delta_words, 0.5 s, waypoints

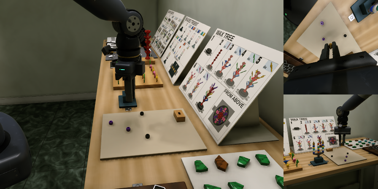R -39 308 640, 1 100 0, 28 0 96, 13. Base. Camera 420, 0 43 90, 100 1 0

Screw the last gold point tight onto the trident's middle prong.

R left 16 up 64 away 116 ccw 34 close 13 B500500500
